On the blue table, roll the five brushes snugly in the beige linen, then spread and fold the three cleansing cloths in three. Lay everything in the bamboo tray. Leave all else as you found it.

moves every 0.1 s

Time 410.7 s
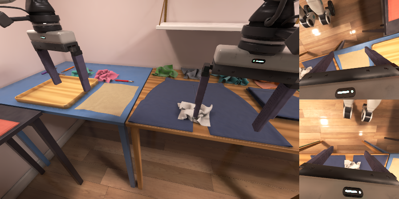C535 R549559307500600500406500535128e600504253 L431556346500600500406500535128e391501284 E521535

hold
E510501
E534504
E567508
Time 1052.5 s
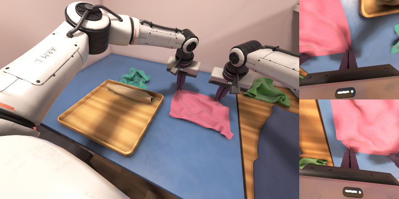C542 R582599359518593533412500548003e581533263 L541600380512595528409499542002e467519328 E532542

hold
hold
hold
hold
hold
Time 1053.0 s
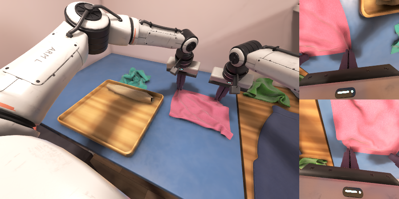C542 R582599359518593533412500548003e581533263 L540600380513595528410499543003e466519328 E532542

R500498500500499500500 L499498499e500494498
R500494499500498500500 L498494497
R500488497500497500500 L498488494501500499504
R499482494499496501500 L497482492
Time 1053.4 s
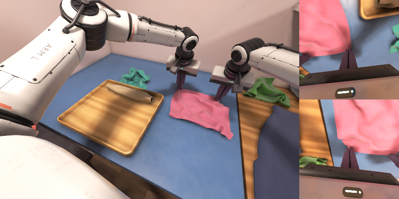C542 R581597358517593533411500546003e583531262 L540597379513595529410499543003e465516327 E532542

R497477490499497501500 L496477489
R496474487499498500500e510479491 L495473486500500499500
R494471484499499500500 L493471482
R493469481498499501500 L492469481
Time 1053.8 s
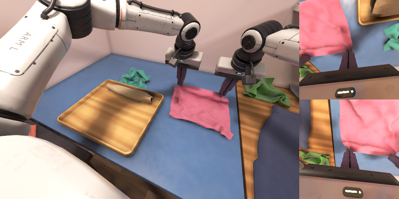C542 R579585353516593533409500542003e588523258 L538585372515594530410500543003e459509326 E532542

R494469480 L493469481e490480492
R494469480498500501500 L493469481
R493469480498500501500 L492469480
R493469480498500501500 L492469480
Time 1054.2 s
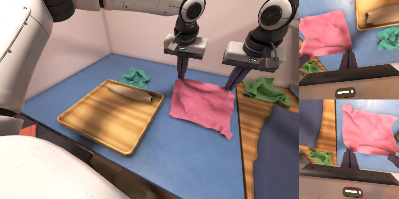C542 R576571344514594531409500542003e592515252 L534571364515594530410501543003e453500322 E532542

R493469479498500501500e503479489 L492469480499499501500
R492470479498500500500 L492470479
R492470478498500500500 L492470478499500501500e492484489
R492471478 L492470478e493484488
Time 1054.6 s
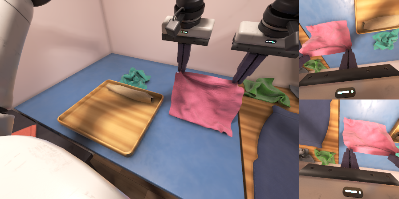C542 R573558335513595529409500542003e593506247 L531558354514595529409500542003e448494318 E532542

R493470478498500501500 L492470478499500501500e493486489
R492470478 L492471478498500501500e494488490
R492471477 L492472478e494488490
R492473476498500500500 L491472477499500501500e493488489
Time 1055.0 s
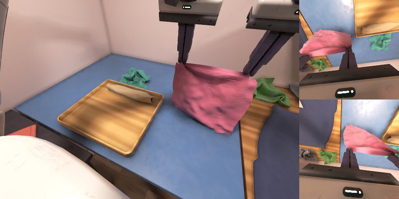C542 R569544325513595528409500542003e594499241 L528544344513595527409500542003e445488313 E532542

R490476475 L490476474499500501500e492489489
R489481473 L488481473e490491490
R487486469 L487486470499500501500e488492490
R486490467499500501500 L486490467e487492490
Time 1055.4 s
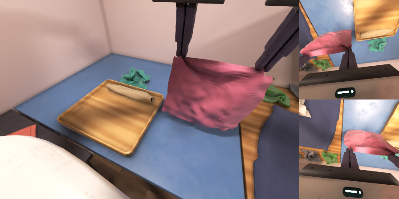C542 R564535312513595527409500542003e596494235 L522535332513596527409500542003e440483309 E532542

R486492467 L485492466499500501500e486493490
R485493467498500501500 L485492467e486494490
R485493468 L486493469e488494491
R487494471 L487494472499500501500e490495491
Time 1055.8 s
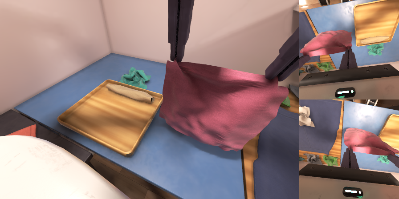C542 R558532298512596526409500542003e598490228 L516532317512596526409500542003e434480304 E532542

R491496478 L490496478e492496493
R494497485 L493497485e495498495
R497498493 L497499493499500500500e498499498
R499500498 L499500498
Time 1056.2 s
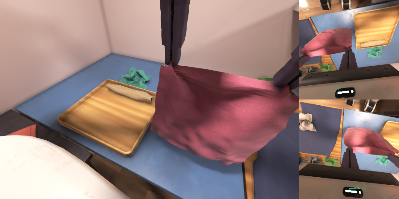C542 R555530291511596526409500542003e599489225 L513530310512596525409500542003e431479302 E532542

hold
hold
R500500500
hold
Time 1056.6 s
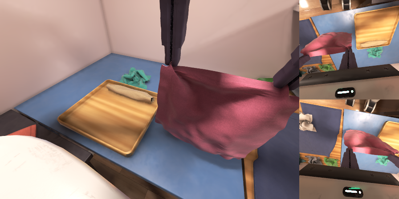C542 R555530291511596525409500542003e599489225 L513530310512596525409500542003e431479302 E532542

hold
hold
hold
hold
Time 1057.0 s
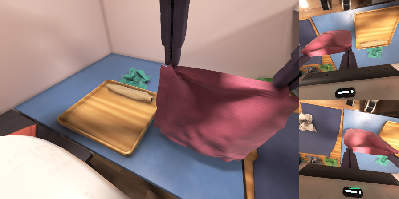C542 R555530291511596525409500542003e599489225 L513530310512596525409500542003e431479302 E532542

hold
hold
hold
hold
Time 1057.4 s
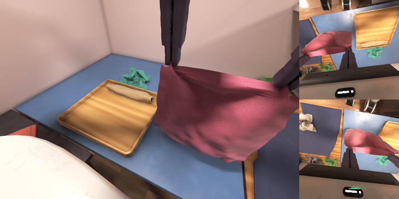C542 R555530291511596525409500542003e599489225 L513530310512596525409500542003e431479302 E532542

hold
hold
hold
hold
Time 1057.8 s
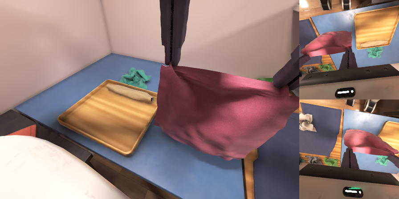C542 R555530291511596525409500542003e599489225 L513530310512596525409500542003e431479302 E532542

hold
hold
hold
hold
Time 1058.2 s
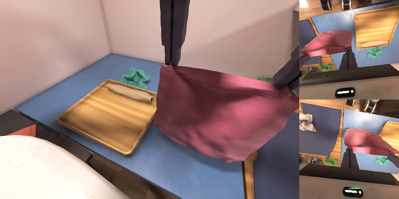C542 R555530291511596525409500542003e599489225 L513530310512596525409500542003e431479302 E532542

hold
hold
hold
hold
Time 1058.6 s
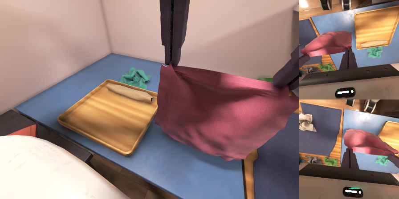C542 R555530291511596525409500542003e599489225 L513530310512596525409500542003e431479302 E532542

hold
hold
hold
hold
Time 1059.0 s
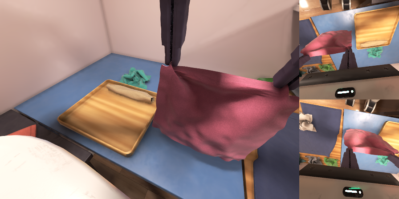C542 R555530291511596525409500542003e599489225 L513530310512596525409500542003e431479302 E532542

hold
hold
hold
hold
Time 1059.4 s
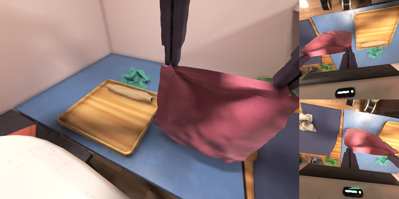C542 R555530291511596525409500542003e599489225 L513530310512596525409500542003e431479302 E532542

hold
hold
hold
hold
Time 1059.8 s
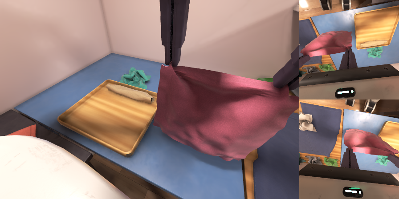C542 R555530291511596525409500542003e599489225 L513530310512596525409500542003e431479302 E532542

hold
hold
R502504503 L501504503
R504509507 L503509507
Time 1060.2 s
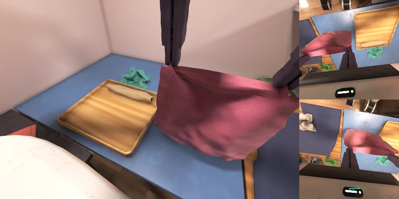C542 R555531291511596525409500542003e599489225 L513531311512596525409500542003e432479302 E532542

R506515512 L506515512
R507519516 L507519516
R509522519 L508522519
R510523520 L509523521
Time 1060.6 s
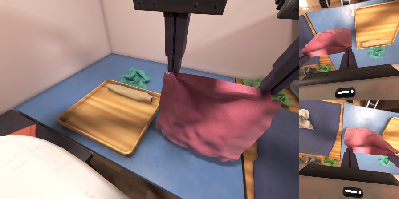C542 R558539298511596525409500542003e601493228 L516539317512596525409500542003e434482306 E532542

R510523522501500499500 L510523522e508507509
R510523522 L510523522e508506508
R511523522 L510522522501500500500
R511522522501500500500 L511522523
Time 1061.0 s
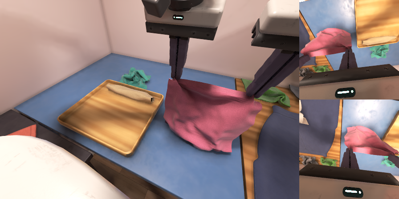C542 R562549308512596525409500542003e601499234 L521549327512596525409500542003e438486311 E532542

R511522522 L511522523
R510522523502500499500e499509509 L510523523501500499500
R510522522 L510523522
R510522522 L510522522
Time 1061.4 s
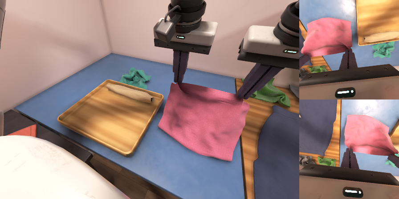C542 R567559318513596527409500542003e601504238 L525560337512596526409500542003e442491316 E532542

R510523521501500499500 L510522522501500500500
R510522521 L510522521e511508507
R510521519502500499500 L509522519e510508506
R509522518 L508522518e509510507
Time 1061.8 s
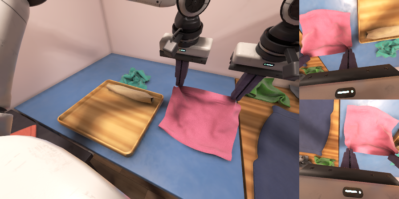C542 R571570327513595528409501542003e600510243 L530570346512596526409500542003e448495319 E532542

R508522518502500500500 L508522518501500499500e509511507
R508522518 L508521518
R508522517501500499500 L508522517
R508522517502500499500 L508522517501500500500
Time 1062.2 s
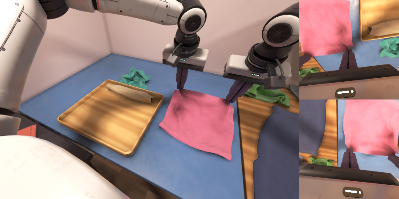C542 R575580335514595529409500542003e599516248 L533580354513596527409500542003e452501323 E532542

R508522517502500499500 L508522517
R508522517 L507522517
R508521516501500499500 L507522517
R508520515502500499500e494509508 L507520516
